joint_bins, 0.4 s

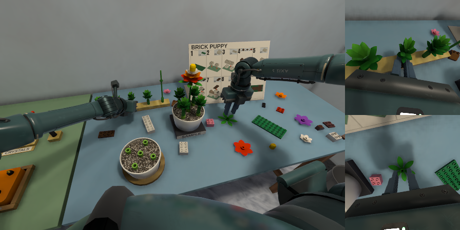R joints 102 65 -122 87 -84 69 -151, 467 -424 48, 0 0 -100, -16 -99 0, 24. L joints 79 12 -107 64 -138 26 -121, 672 -19 38, 68 -40 -61, -50 -87 1, 9. Torso joints 347. Base. Head -19 45. Camera 106 -27 497, 67 -23 -71, -33 -94 0

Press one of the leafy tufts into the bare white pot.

128 128 128 128 128 128 128 56 142 144 127 162 135 134 123 1 128 128 128 128 128 128
